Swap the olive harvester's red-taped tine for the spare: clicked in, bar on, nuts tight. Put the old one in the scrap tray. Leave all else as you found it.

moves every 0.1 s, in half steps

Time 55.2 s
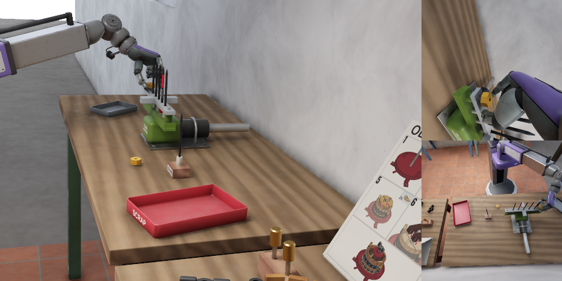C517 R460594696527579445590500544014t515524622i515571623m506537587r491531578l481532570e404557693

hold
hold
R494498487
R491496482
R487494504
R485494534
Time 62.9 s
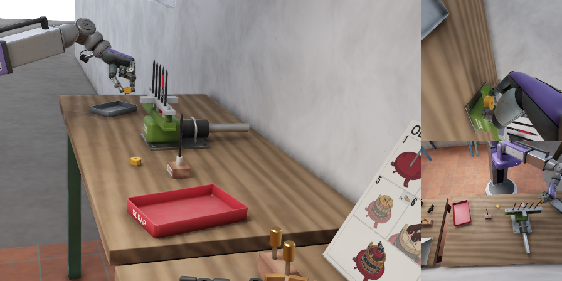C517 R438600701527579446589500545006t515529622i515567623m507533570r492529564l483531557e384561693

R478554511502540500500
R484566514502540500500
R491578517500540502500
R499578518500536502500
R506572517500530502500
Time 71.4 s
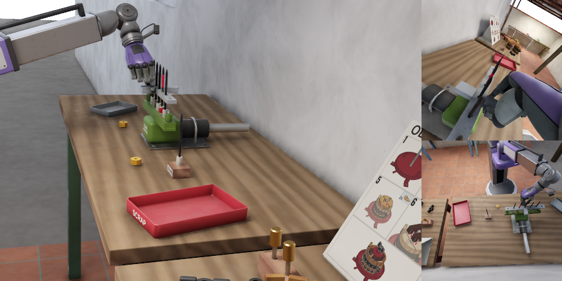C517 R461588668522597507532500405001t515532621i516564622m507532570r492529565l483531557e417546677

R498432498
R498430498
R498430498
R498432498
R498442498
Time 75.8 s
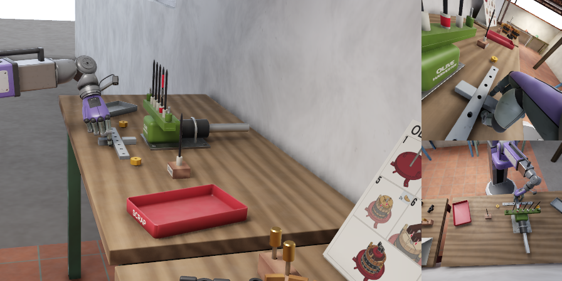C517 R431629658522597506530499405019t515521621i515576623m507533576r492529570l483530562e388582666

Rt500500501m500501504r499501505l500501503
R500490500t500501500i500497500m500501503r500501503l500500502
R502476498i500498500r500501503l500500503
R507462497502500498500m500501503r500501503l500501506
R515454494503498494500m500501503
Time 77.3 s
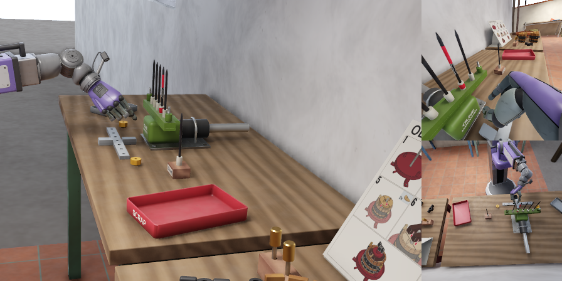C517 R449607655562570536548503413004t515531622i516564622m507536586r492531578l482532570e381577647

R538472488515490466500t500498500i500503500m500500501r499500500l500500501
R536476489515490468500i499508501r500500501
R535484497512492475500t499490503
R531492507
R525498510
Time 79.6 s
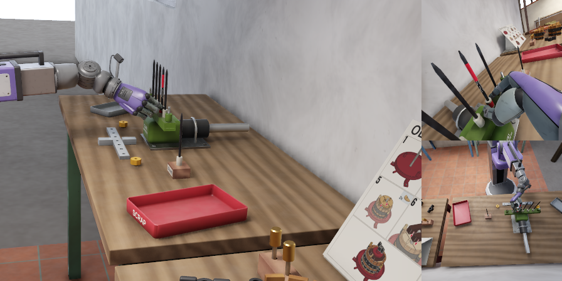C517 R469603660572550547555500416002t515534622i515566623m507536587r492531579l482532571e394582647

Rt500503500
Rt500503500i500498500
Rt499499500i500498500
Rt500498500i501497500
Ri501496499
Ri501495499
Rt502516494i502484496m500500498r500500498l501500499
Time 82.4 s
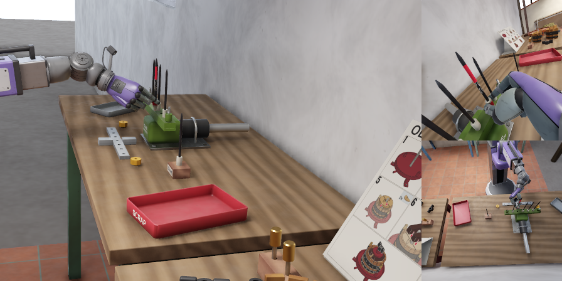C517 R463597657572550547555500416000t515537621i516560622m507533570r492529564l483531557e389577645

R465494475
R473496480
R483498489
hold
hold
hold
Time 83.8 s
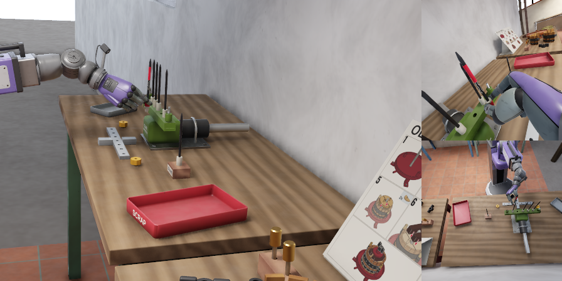C517 R460596648569556546555500417000t515537621i516560622m507533570r492529564l483531557e385574637

R522494408479500529500
R525494403479500531500
R525492403479500531500
R525494401477500533500
R525494401477500533500
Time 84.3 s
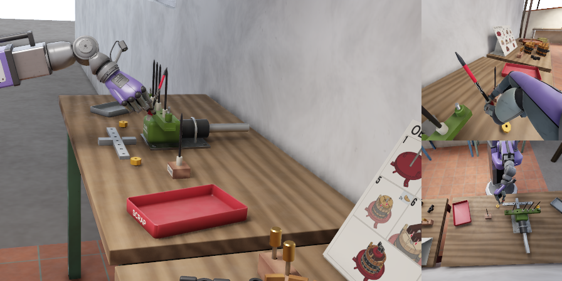C517 R465596623550580533556500417000t515537621i516560622m507533570r492529564l483531557e399563622

R525498403477500531500
R525500403477502531500
R525502403477502531500
R527504403477500533500
R527506403477500533500
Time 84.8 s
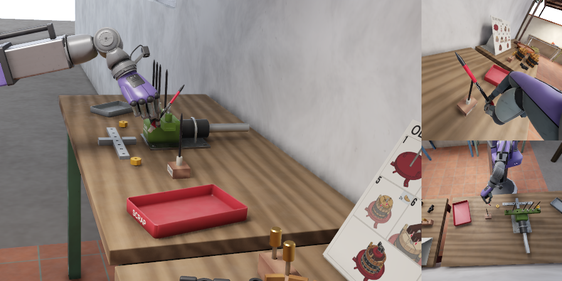C517 R471597597524596516556499417000t515537621i516560622m507533570r492529564l483531557e416556608

R526510405477500531500
R524514405477500531500
R524516405477500531500
R526516405479500531500
R526518405479500531500
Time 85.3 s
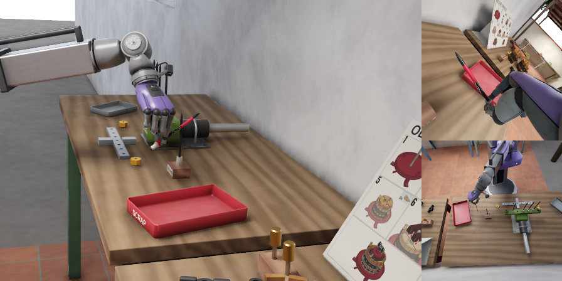C517 R477601572496600497557500418000t515537621i516560622m507533570r492529564l483531557e435556595

R525522403477500531500
R524524405477500531500
R524524405477500531500
R524526405477500533500
R524526407477500531500
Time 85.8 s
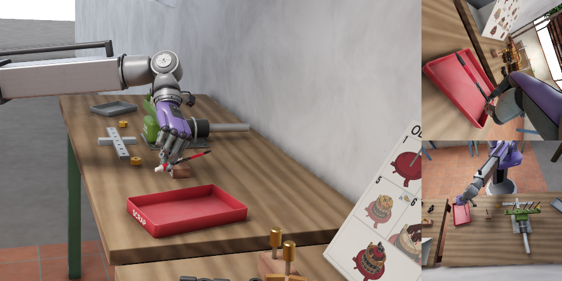C517 R482606549471594480557500418000t515537621i516560622m507533570r492529564l483531557e455563581

R522526422480500525500
R515526444485500518500
R507530469490500511500
R502528486
R498518498
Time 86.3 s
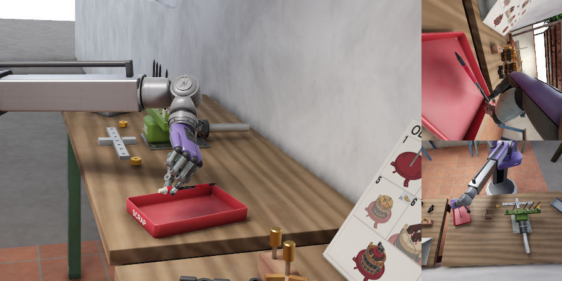C517 R486614533455583469557500418000t515537621i516560622m507533570r492529564l483531557e465573573

hold
hold
hold
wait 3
R498508500500498500500
R498520500502498498500t508540474i509458476r499500498
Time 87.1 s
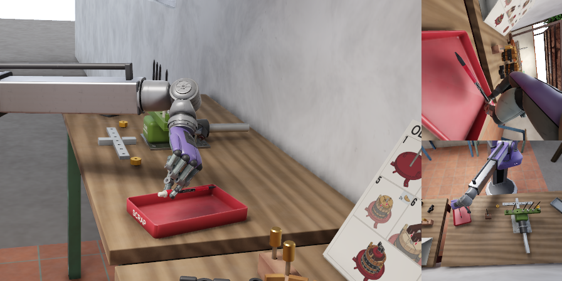C517 R486616533455584468557499418000t515537621i516560622m507533570r492529564l483531557e465574573

R498534500
R498538500503498496500
R498536500
R498528500
R498520500
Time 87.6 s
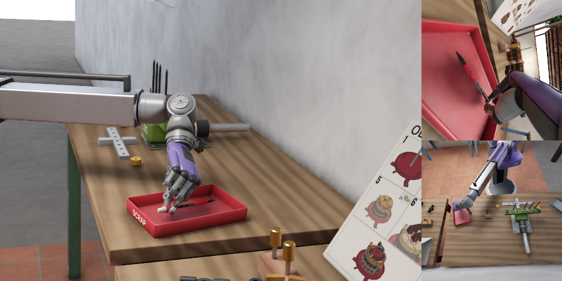C517 R486625533457585469558500419000t515537621i516560622m507533570r492529564l483531556e463582573

R498514500t506532482i507467484r500500499
R498508502t502512496i502488497
R498504502t499500500i500501500r499500500l500500499
Rt499500500r499500500l499500500
Rt500500499i500501500r500500499l500500501
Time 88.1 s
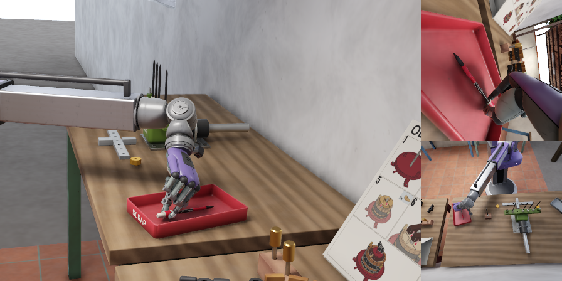C517 R486628533457585469558500419000t515535622i516562622m507533570r491529564l482531556e463584573

Ri500501500r501500500l501500501
Rt500498499i499503500l501500500
Rt500493500i499507501m500500504r500500503l500500502
Rt500490500i499509501m500501507l500500509
Rt500493500i499506500m500502512r499502509l500500507
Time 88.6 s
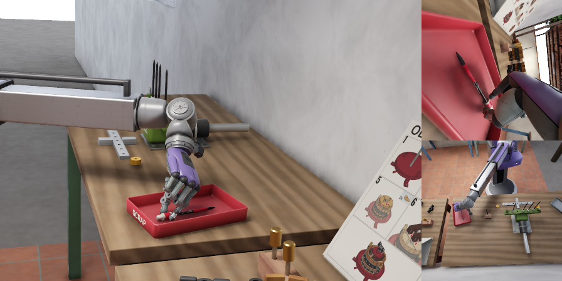C517 R486628533457585469558500419007t515529622i515568623m507533573r492529567l482531559e463584573

Rt500497500i500501500m500502507l500501509
Rm500501503r499501504
Rt500501500m500501503r500501503l500501506
R498496500i500499500r500501503
R498482500r500501503
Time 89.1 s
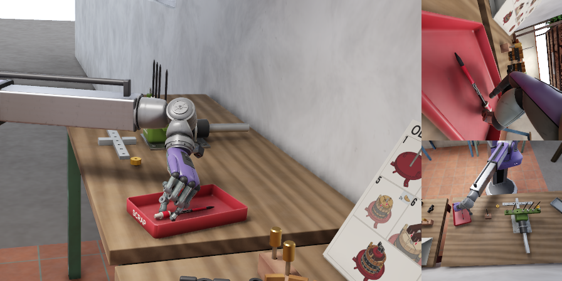C517 R486628533457585469558500419011t515526622i515569623m507535582r492531576l482531569e463584573

R497468504m500501503l500501502
R496454516m499501504
R494448527503500496500t500501501i500498500
R492456529508502485500t500503500i500496500
R490474527514504474500t501515496i502484497m500499498r500499497l501500498
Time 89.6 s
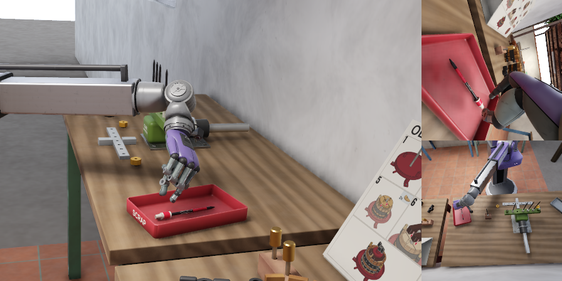C517 R485618537461587471558499418009t515527622i515567623m506536586r491531578l481532570e461574575

R487482530517504468500t500501500i500499500m500501500r499500500l501500500
R484484540517504466500r500500501
R483484548517506466500i499508501r500500501
R482484550520506465500m500500501
R482486552520504465500
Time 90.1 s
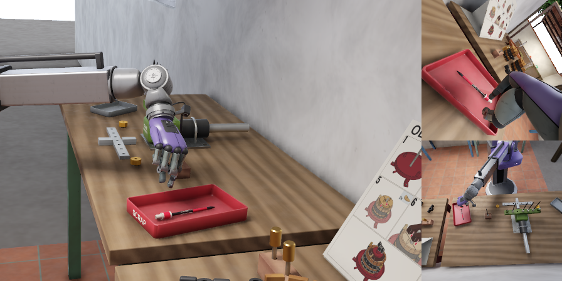C517 R482614548488598487553496415008t515529622i515566623m506537587r491531578l482532570e446569579

R482488552519504466500
R482492552519506466500
R482494550519506466500
R482496550517504466500
R484498552518504464500
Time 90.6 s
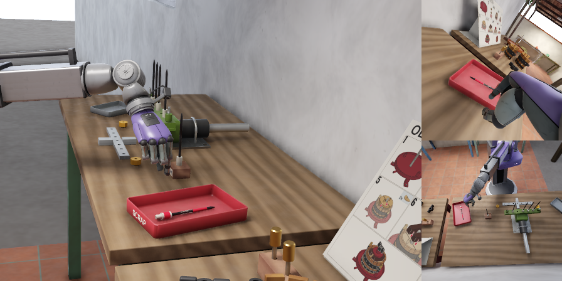C517 R479613562517598503548494412008t515529622i515566623m506537587r491531578l482532570e429569585

R484502554520504465500
R482506552519504466500
R482508552519506466500
R484510552519506466500
R484514552520504465500
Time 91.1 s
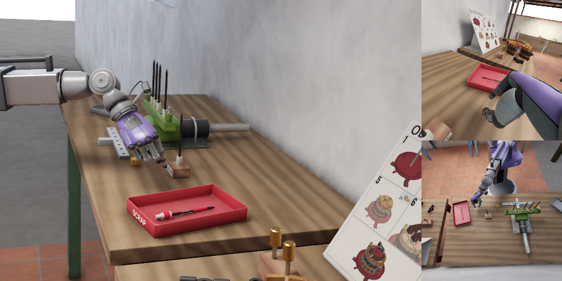C517 R477614576547587517542495409008t515529622i515566623m506537587r491531578l482532570e414576592

R484516552518504464500
R484516554517504466500
R484516554519504466500
R484518552519504466500
R486520551519506466500
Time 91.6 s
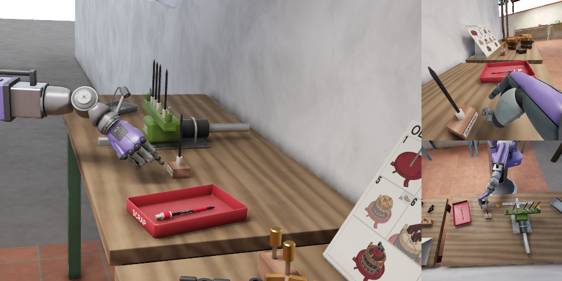C517 R474618590571565527537498407008t515529622i515566623m506537587r491531578l482532570e400589601

R493516545517504470500
R503512537511502477500
R516508527506502487500
R524506518
R517500509
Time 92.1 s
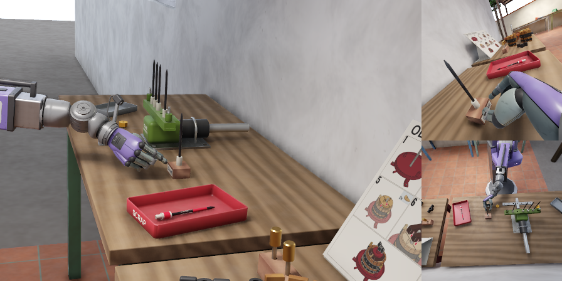C517 R476621599582550530535499406008t515529622i515566623m506537587r491531578l482532570e399597607

R506498501
hold
hold
hold
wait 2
R512500504
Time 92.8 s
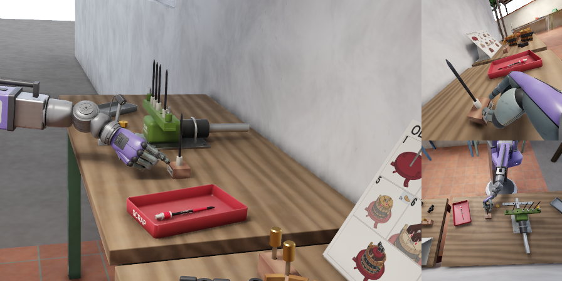C517 R477620600582550530535500406008t515529622i515566623m506537587r491531578l482532570e400597607

R525502510
R532502513
R534502513
R531502511
R525502508
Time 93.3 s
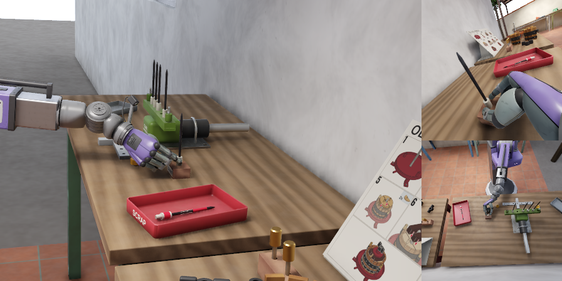C517 R485621603581550530535500406008t515529622i515566623m506537587r491531578l482532570e407598610

R514500504
hold
hold
Rt500505500i500496500
Rt500506500i501495499
Rt500506500i501495499
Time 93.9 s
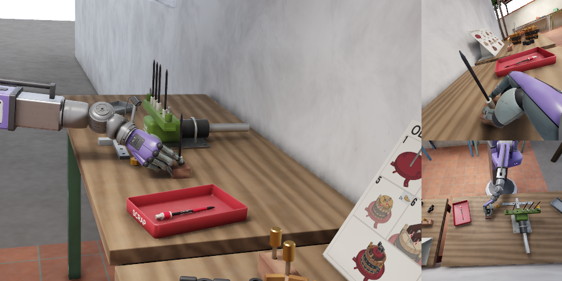C517 R486622603581550530535500406003t515532622i516563622m506536587r491531578l482532570e409598610

Rt500505500i500497500
Rt500502500i499504501
Rt502515494i502490498m500499498r500500498l501500499
Rt504529484i505472489m501498496r500499496l501500497
Rt507541473i509457477m501498496l502499496
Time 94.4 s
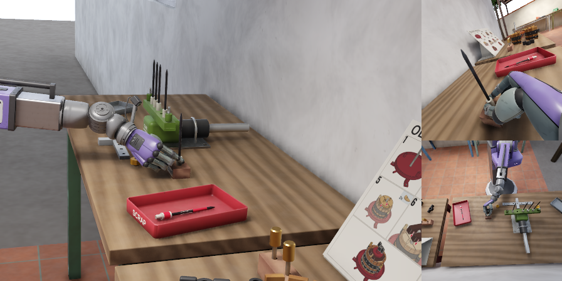C517 R486622603581550530535500406000t516538621i516562622m506536585r491531577l482532569e409598610

Rt506539475m501498496r500499496l502499496
Rt506539475m500498496r500499496l502500496
Rt507540474i508460479m500498496r500499496l501499496
Rt505535480i506467485m500498496r500499496l501499496
Rt504528486i505475490m500499496r500499496l501499496
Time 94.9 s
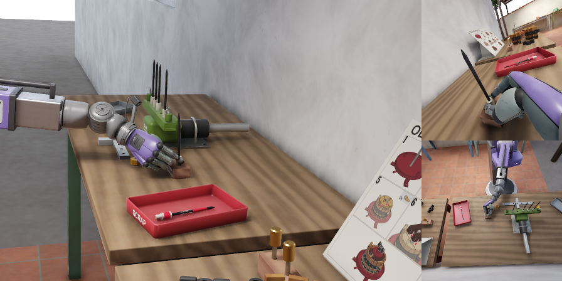C517 R486622603581550530535500406000t515538621i516560622m507533581r492529571l483530562e409598610

Rt503520491i503483494m500499496r500499496l501500496
Rm500499496r500499496
Rm500499496r500499496
R500492500m500499496r500500496l500501499
R500484500m500499496
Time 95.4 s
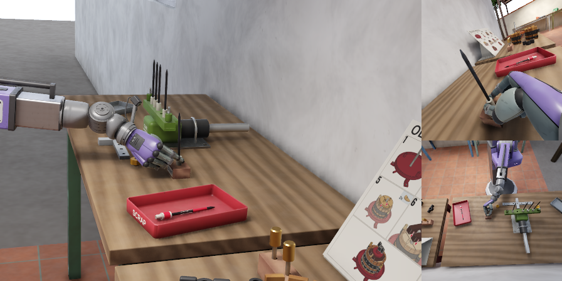C517 R486621603581550530535500406000t516538621i517561622m507532575r492528567l484530557e409598610

R498478500
R498476500m500500497r500500497
R498472498
R500468498
R500468500
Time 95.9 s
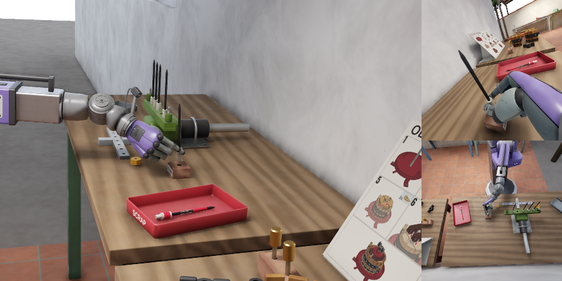C517 R486615603581550530535500406000t516538621i517561622m507532571r492528565l483531557e409592610

R500474500
R498484500
hold
hold
hold
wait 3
